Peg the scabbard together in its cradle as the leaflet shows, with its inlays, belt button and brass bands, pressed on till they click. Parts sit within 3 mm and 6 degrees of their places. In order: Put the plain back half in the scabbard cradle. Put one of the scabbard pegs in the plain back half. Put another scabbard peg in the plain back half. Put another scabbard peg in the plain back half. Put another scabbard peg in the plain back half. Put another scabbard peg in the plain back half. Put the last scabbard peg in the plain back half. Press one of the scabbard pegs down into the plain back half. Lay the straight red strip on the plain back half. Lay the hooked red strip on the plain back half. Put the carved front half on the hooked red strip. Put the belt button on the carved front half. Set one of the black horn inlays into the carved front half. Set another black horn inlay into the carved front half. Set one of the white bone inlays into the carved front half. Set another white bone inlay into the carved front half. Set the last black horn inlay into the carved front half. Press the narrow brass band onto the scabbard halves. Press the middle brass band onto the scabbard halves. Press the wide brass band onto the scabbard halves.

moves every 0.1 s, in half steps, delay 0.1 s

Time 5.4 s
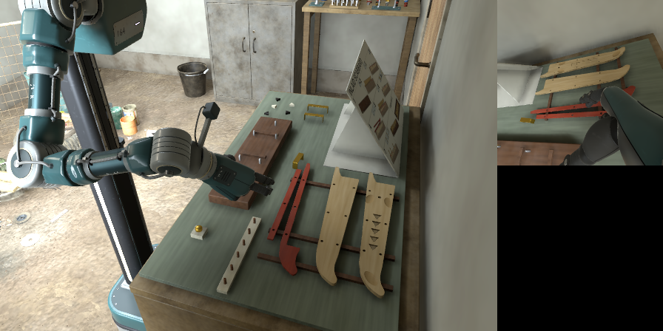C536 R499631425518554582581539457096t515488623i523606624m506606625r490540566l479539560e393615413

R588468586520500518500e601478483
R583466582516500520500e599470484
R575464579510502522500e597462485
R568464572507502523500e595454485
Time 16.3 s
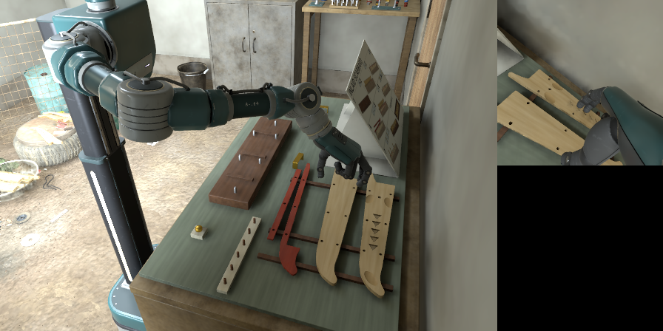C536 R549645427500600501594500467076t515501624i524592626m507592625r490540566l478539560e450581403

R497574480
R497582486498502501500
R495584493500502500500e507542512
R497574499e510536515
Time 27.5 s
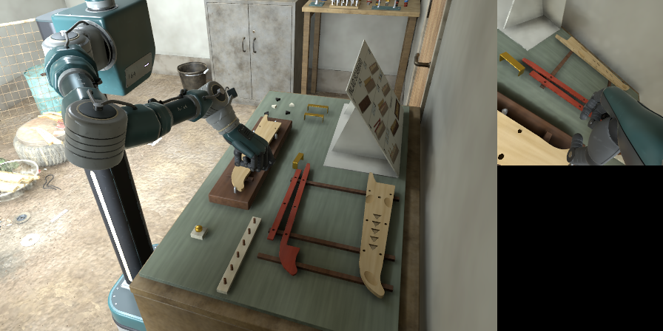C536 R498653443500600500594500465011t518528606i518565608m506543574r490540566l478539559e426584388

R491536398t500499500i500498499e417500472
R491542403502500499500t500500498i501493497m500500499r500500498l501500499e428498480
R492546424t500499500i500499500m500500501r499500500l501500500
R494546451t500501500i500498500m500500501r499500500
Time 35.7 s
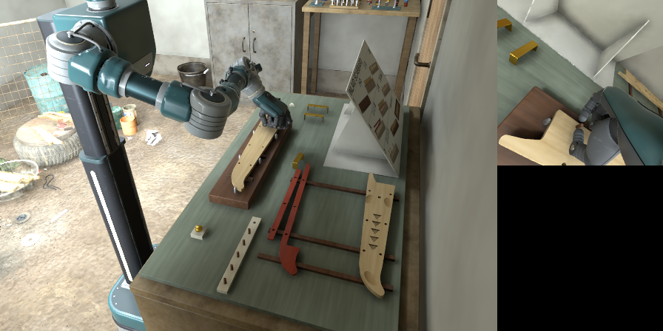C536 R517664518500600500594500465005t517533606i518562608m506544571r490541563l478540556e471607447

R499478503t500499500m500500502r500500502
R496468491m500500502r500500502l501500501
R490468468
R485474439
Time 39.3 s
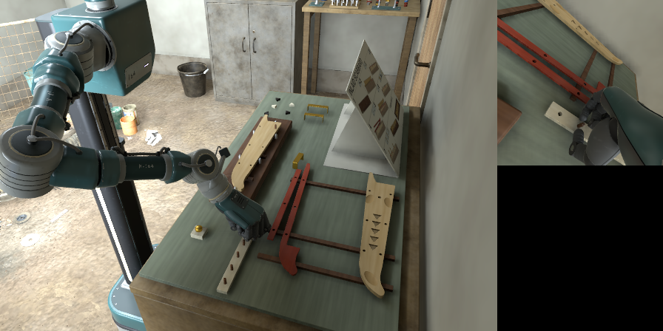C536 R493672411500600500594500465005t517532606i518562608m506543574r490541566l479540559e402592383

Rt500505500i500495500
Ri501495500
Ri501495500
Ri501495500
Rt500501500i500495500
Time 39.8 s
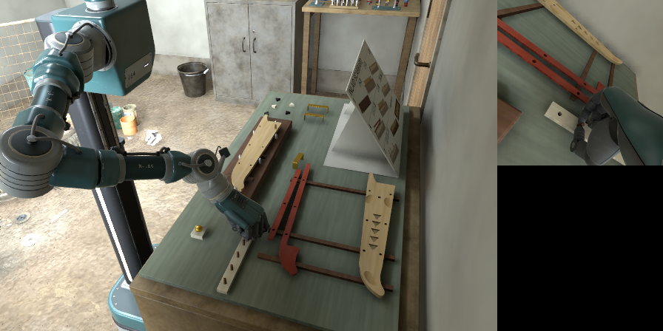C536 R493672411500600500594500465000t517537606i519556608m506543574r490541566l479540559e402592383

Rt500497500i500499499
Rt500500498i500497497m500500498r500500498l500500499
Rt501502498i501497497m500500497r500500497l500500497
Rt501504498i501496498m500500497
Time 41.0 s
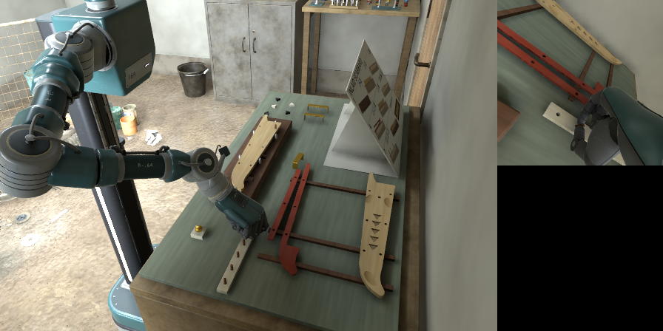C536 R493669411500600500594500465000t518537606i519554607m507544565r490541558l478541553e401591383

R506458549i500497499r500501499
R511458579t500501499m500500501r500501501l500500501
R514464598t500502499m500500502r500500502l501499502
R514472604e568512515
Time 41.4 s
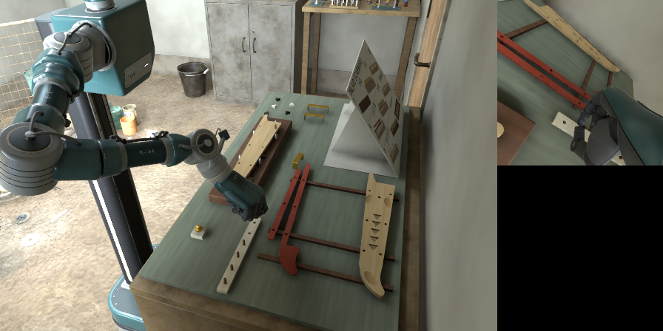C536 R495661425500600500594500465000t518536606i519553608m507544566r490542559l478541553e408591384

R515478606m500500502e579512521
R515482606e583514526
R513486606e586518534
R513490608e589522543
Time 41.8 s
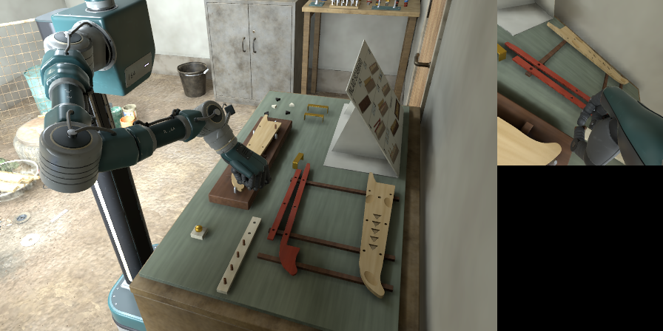C536 R497658444500600500594500465000t518536606i519553608m507544567r490541560l479540554e425595389

R513492608e589522549
R515494608e589524558
R515498606e585524566
R513500606e581524572
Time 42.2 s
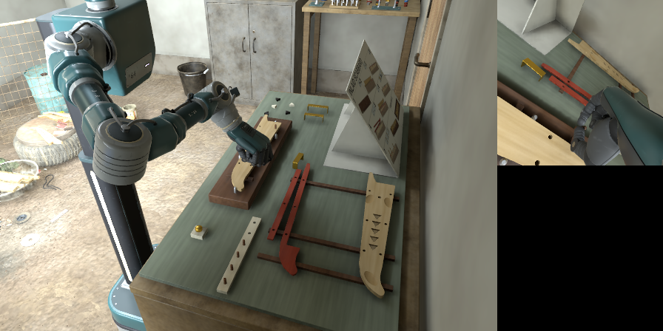C536 R501657468500600500594500465000t518536606i519553608m507544567r490541560l479540554e444599401

R513504606e575526579
R513508602499500498500e567524580
R510516582
R504520556
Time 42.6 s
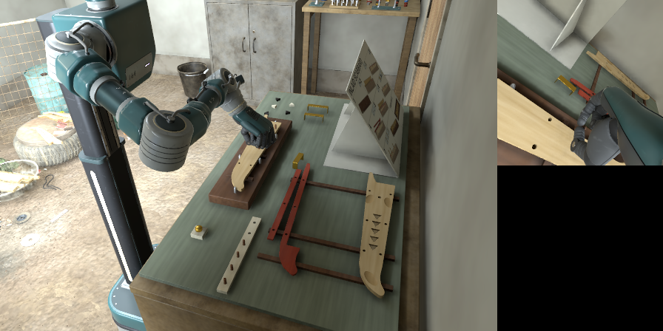C536 R504658488500600500594500465000t518536606i519553608m507544567r490541560l479540554e457604417

R502514527
R500506511
hold
hold
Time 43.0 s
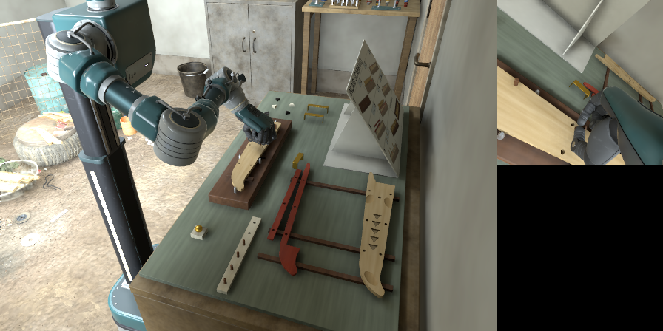C536 R504660491500600500594500465000t518536606i519553608m507544567r490541560l479540554e459606420

R501498504496500501500
R501500504493500503500
R502500506490500502500
R501500504488500502500
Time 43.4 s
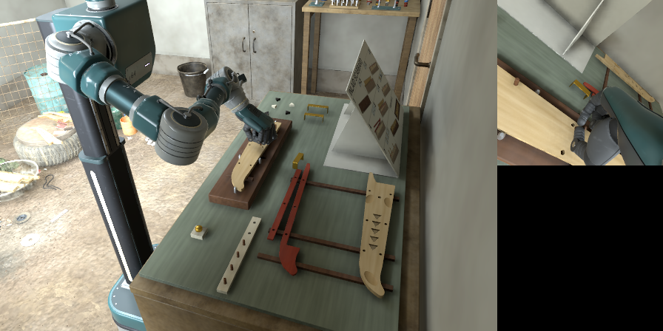C536 R504661492499600496594499465000t518536606i519553608m507544567r490541560l479540554e460606422

R501500504488500502500
R501500504491500504500
R502500506491500504500
R502500506490500502500
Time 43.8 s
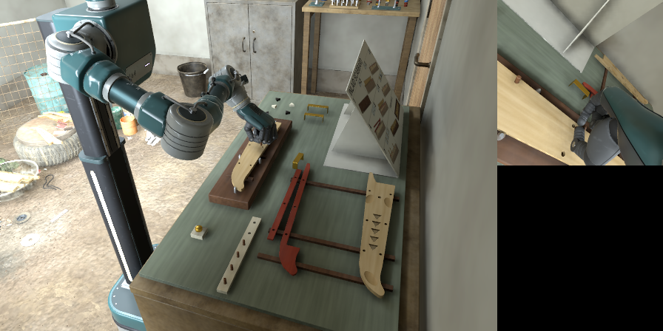C536 R505661492497599490594499465000t518536606i519553608m507544567r490541560l479540554e463605426

R502502506490500502500
R501502504490500502500
R502500506491500504500
R502500506491500504500
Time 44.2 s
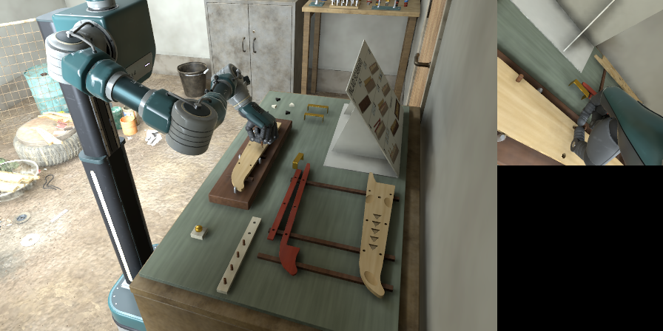C536 R505661492496598483594498465000t518536606i519553608m507544567r490541560l479540554e465605429

R502500506490500502500
R501500504490500502500
Re508490510
R499500503
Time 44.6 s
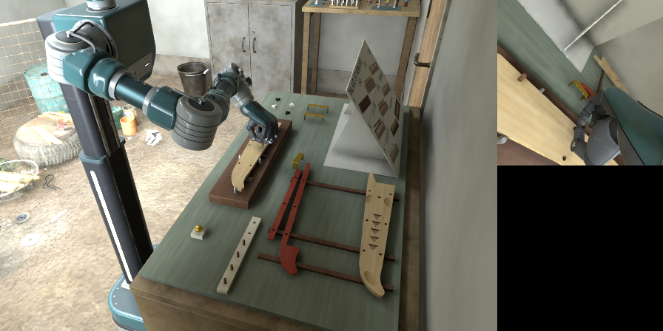C536 R506661492494597476594498465000t518536606i519553608m507544567r490541560l479540554e467604433

hold
hold
R498502501498500501500
R498506501
R500508500
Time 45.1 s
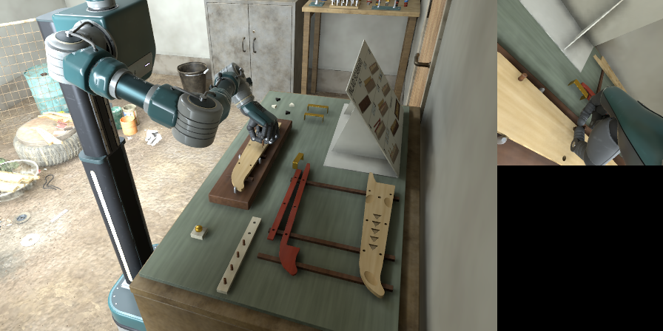C536 R506661492493597476594498465000t518536606i519553608m507544567r490541560l479540554e467603433

R499508498
R499508498
R499508503
hold
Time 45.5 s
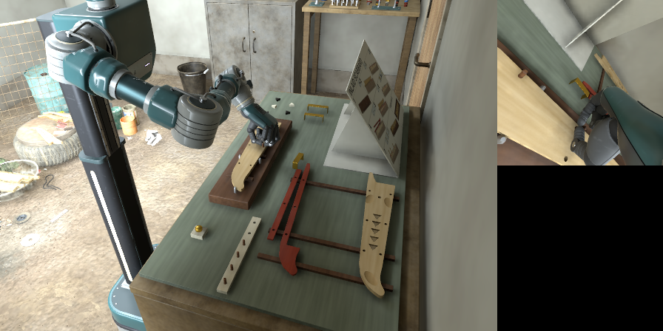C536 R506663491493597476594498465000t517536606i519553608m507544567r490541560l479540554e467604433

hold
hold
Ri500498499l500500501
Rt500501500i500499500l500500501
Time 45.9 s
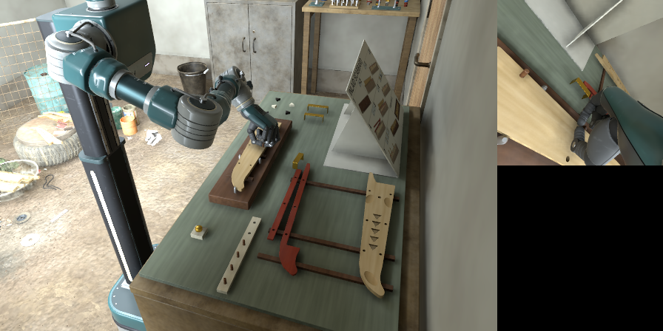C536 R506663492493597476594498465000t517536606i519553608m507544567r490542560l479540554e467604433

Rt500499500i500501500l500500499
Rt500498500i500502500l500500499
Rt500497500i500503500
Rt500495500i499507500m500500502r500500502l500500502
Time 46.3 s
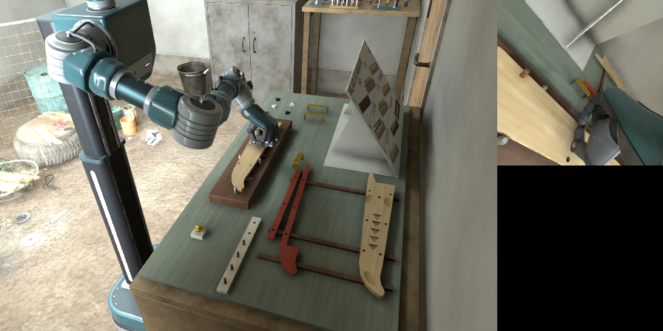C536 R506664492493597476594498465001t517534606i519555608m507544568r490541560l478540554e467604433

Rt500497500i499507500r500499503l501499503
Rt500499500m500500502r500498503l501498503
R499498503m500500502r500499503l501499503
R499486503m500499504l500500502
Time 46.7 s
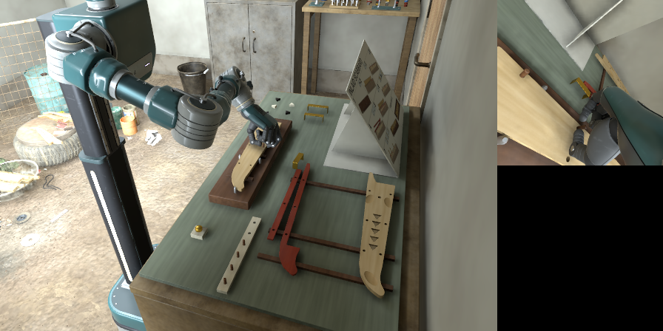C536 R506664492493597476594498465005t517532606i518562608m507544570r490540563l479538557e467604433

R497472499m500499504r500500502
R493466477502500499500m500500502r500500502l500500501
R490470452504500499500m500500501l500500501
R485480422506500498500e458478418
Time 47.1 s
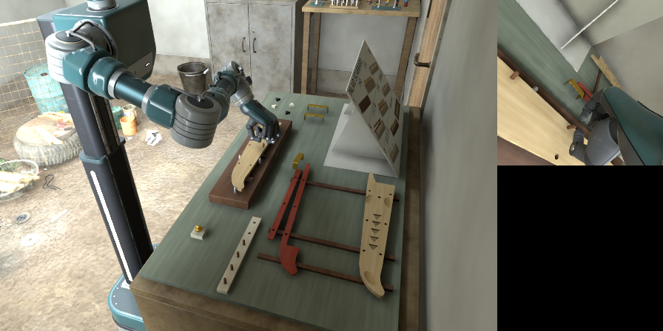C536 R505658487494597477594498465005t517532606i518562608m507543573r490540566l479539559e465602427

R479488401507500497500e439476401
R478496391508500499500e423476392
R478500391508500499500e412480399
R478502393508500499500e402482405
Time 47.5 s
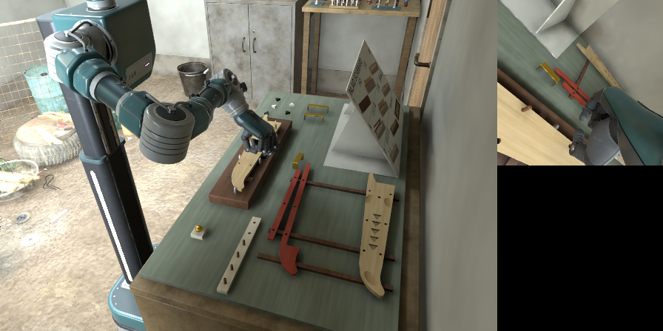C536 R501657465495598482594498465005t517532606i518562608m507543574r490540566l479539559e450597406

R478502393507500497500e395482416
R478504393507500497500e390478424
R478508393509500496500e385478435
R478510393510500498500e385476445
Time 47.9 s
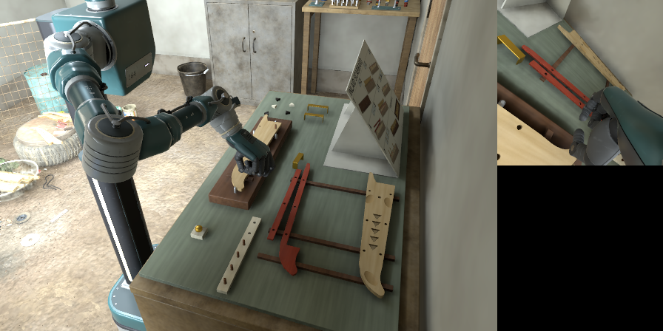C536 R497658440497599490594499465005t517532606i518562608m507543574r490540566l479539559e428593390

R478510393508500499500
R478510393507500497500
R478514393507500497500
R479518395509500496500
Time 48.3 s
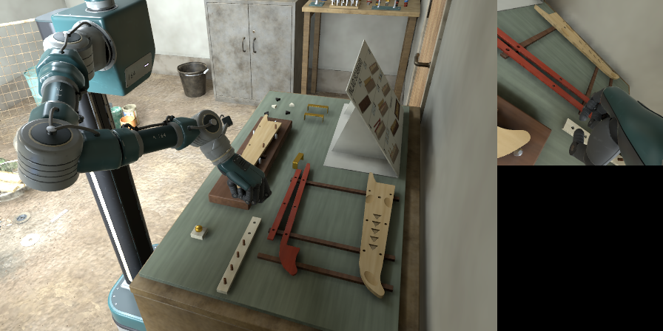C536 R493661417498600495594500465005t517532606i518562608m507543574r490540566l479539559e407589383

R481522400507500497500
R485526420506500498500
R489524444504500499500
R494516474
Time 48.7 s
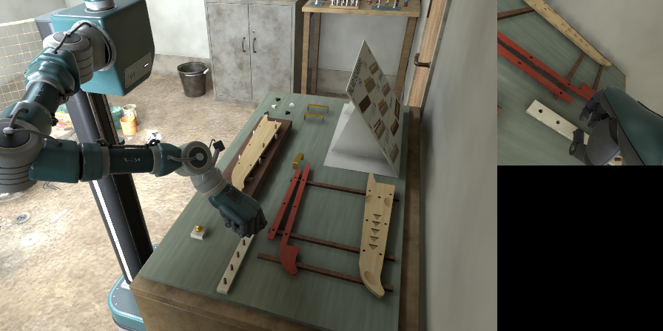C536 R490666402500600500594500465005t517532606i518562608m507543574r490540566l479539559e395588382

R497506493
hold
hold
R497514503e502498499
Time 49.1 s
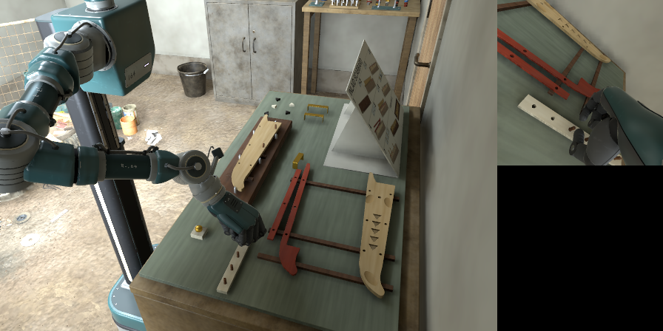C536 R490666401500600499594500465005t517532606i518562608m507543574r490540566l479539559e395588382

R495530504502502499500e504506500
R497532503e509506501
R497524503e504506500
hold
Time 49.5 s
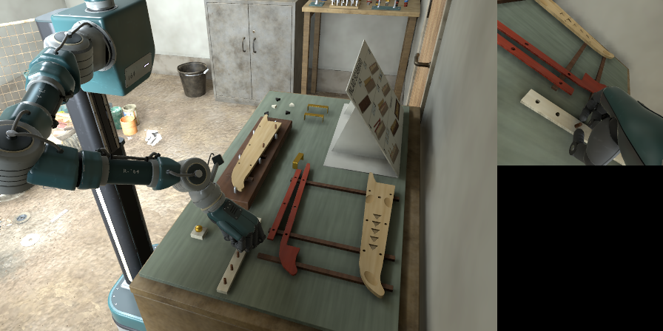C536 R490672401500600500594500465005t517532606i518562608m507543574r490540566l479539559e396589382

hold
hold
R499500503t500502500i500497500
Rt500505500i500495500
hold
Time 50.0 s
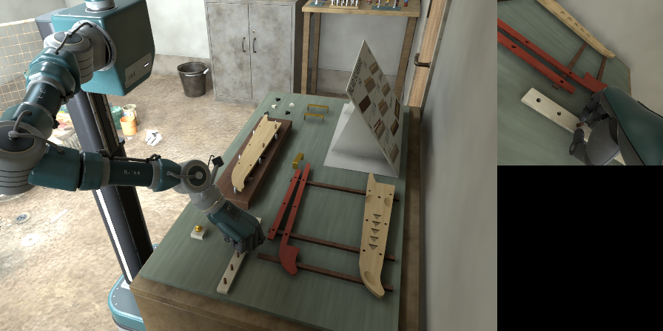C536 R490673401500600500594500465002t517534606i518560608m507543574r490540566l479539559e397589382

Ri500495500
Ri500495500
Ri500495500
Rt500498500i500499499
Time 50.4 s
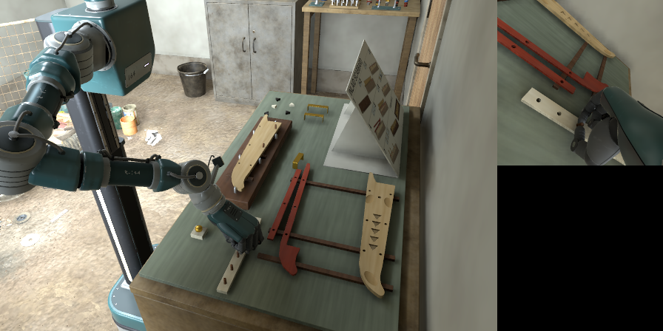C536 R490672401500600500594500465000t517537606i519555609m507543574r490540566l479539559e397589382

Rt501501498i501497497m500500499r500500498l500501499
Rm500500497r500500497l501500497
Rt501504498i501496498
Rm500500497r500500497l501500497
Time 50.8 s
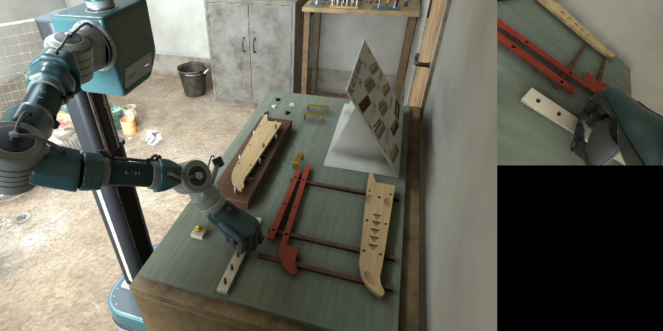C536 R490673401500600500594500465000t518537605i519555607m507543571r490540564l479539557e397589382

Rm500500497r500500497
Rm500500497r500500497l500500498
R499496503m500500497r500500497l500500498
R496488501m500500497l500501498
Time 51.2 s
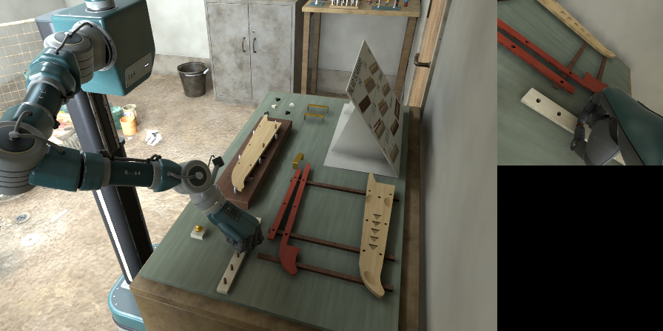C536 R490672401500600500594500465000t518537605i519555608m507543567r490540560l479539554e397589382

R496478501r500501498
R496466512m500501498l500501499
R499454532
R505452564r499501499l500501499
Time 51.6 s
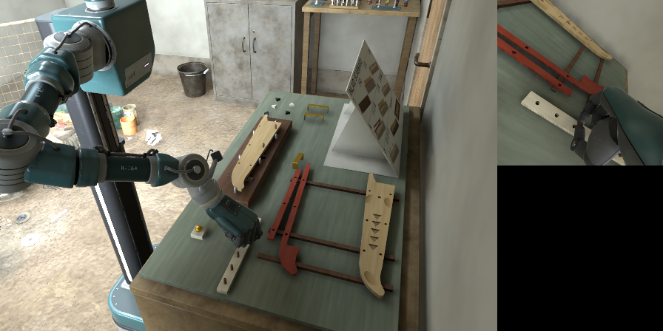C536 R489666404500600500593500465000t518537605i519554608m507544565r491541558l479540553e395587382

R508456593t500502500i500497499
R508464610t500501500m500500501
R507472615r500501500l500500501e562508506
R506480617t500503499i501496498e575514512
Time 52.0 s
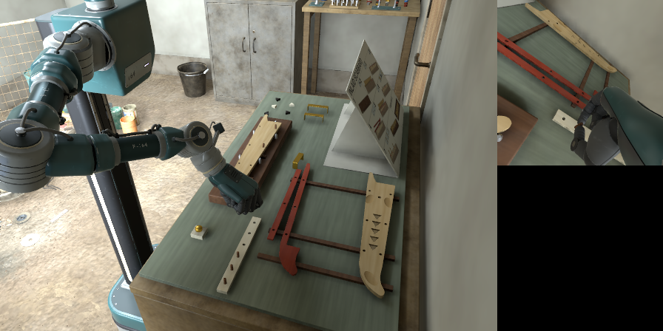C536 R491658427500600500593500465000t518537606i519554608m507544566r490542558l478541553e405589383

R506484617497498499500e584520519
R504492618m500500499e592524527
R506494617l500500499e600526539
R508500617e601530547
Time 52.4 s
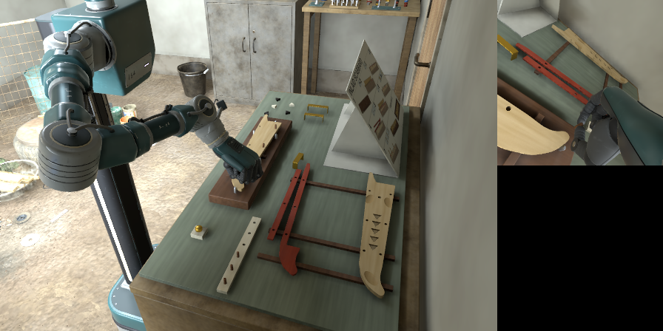C536 R492657448501600500594499465000t517537606i519554608m507544565r490542558l478541553e424593389

R507506613e596536555
R505516592l501500500e575534551
R501522566e549530539
R499516532t501502500i500498499m500500501r500500501l501500501e522516519
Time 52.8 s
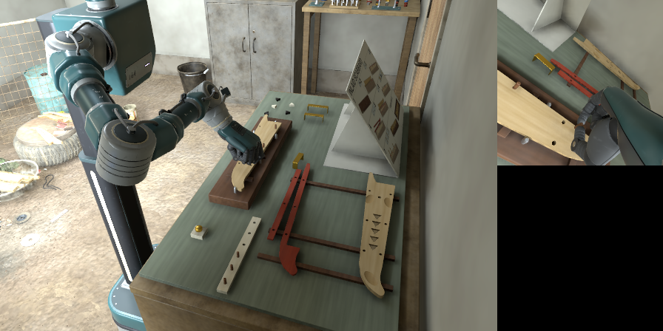C536 R494660468501600500594499465000t517537606i519554608m507544565r490542558l479541552e440600399

Rm500500502l500499502
R499500503r500499502
Rt500502499m500500502
R501500504
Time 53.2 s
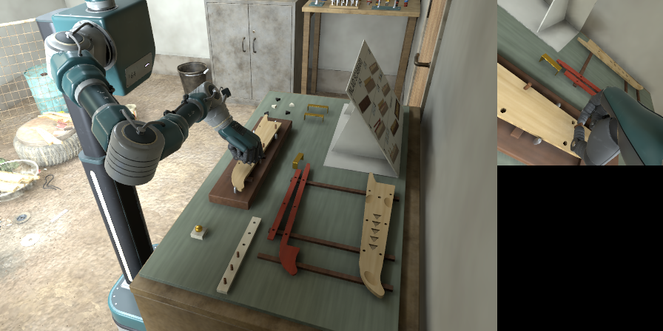C536 R494660468501600500594499465000t518537606i519554608m507544567r490541560l478540554e441601400

R508504503
R514508503
R513510501
R507508502
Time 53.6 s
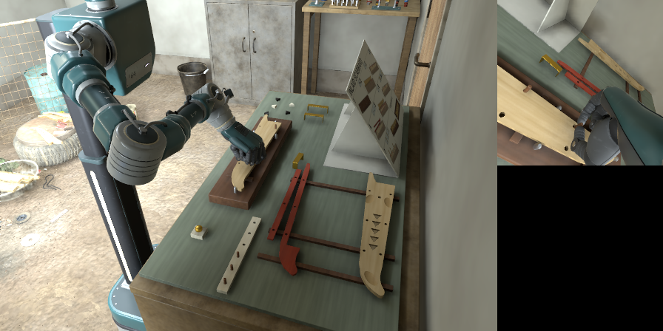C536 R496662468500600500594500465000t518537606i519554608m507544567r490541560l478540554e442602401

R499508503
R497508503
hold
hold
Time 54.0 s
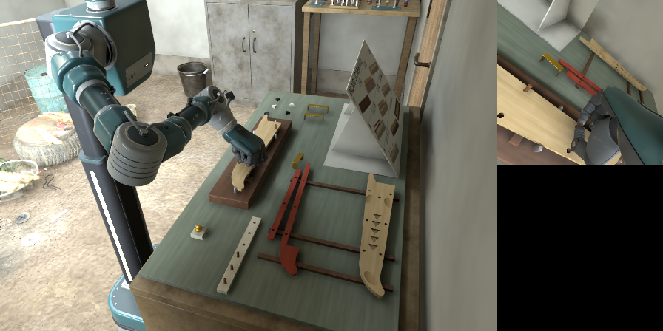C536 R496663468500600500594499465000t518537606i519554608m507544567r490541560l478540554e442603401

hold
Rt500501499i500499499
Rt501500500i500499500
Rt500499500i500501500
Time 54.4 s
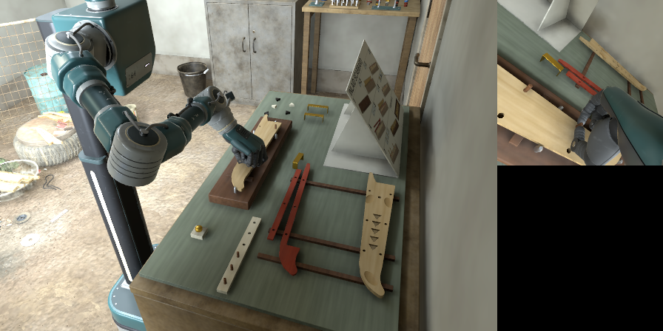C536 R496663468500600500594499465000t518537606i519554608m507544567r490541560l478540554e442603401

Rt500498500i500502500
R499500503t500497500i500503499
Rt500497500i500503500
Rt500497500i499506500m500500503r500500502l500500502
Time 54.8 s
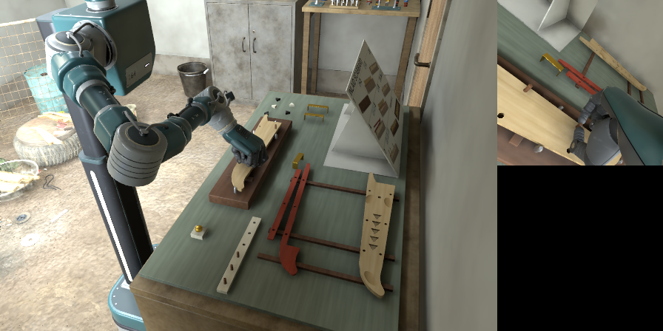C536 R496663468500600500594499465002t518534606i519557608m507544567r490541560l478540554e442603401

Rt500499500m500499504r500499503l501499504
Rm499500505r500498503
Rr500499503
R499492503l500500502
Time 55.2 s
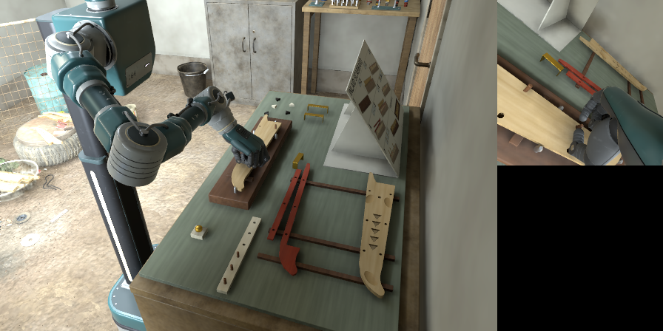C536 R496664468500600500594499465005t518533606i518562608m506544572r490540564l479539558e442603401

R499478503m500500502r500500502
R498468490r500500502
R496468472
R491474443e449466457
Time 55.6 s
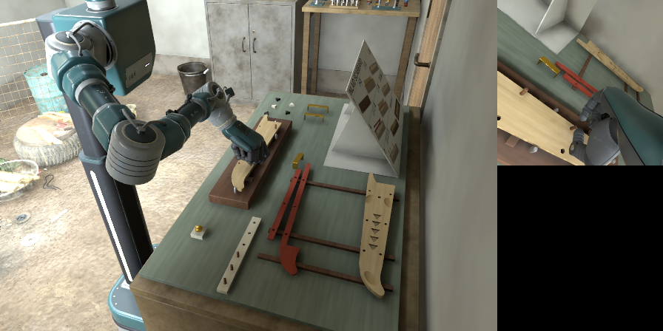C536 R496658466501600500594499465005t518533606i518562608m506543574r490540566l478539560e440600399

R486484418e426460447
R486492401
R485500394
R485502394
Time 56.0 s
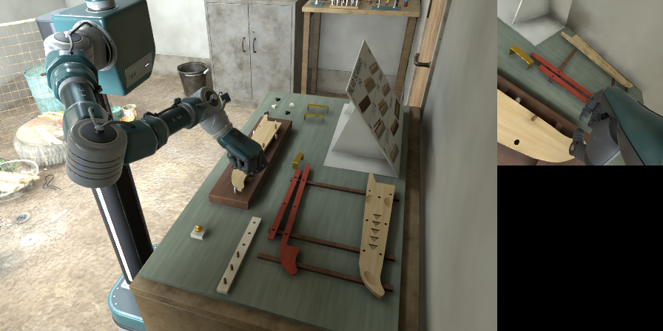C536 R493657443500600500594499465005t518533606i518562608m506544574r490540566l479539560e423593388

R486506396
R486508396
R486510396e416474483
R484512395
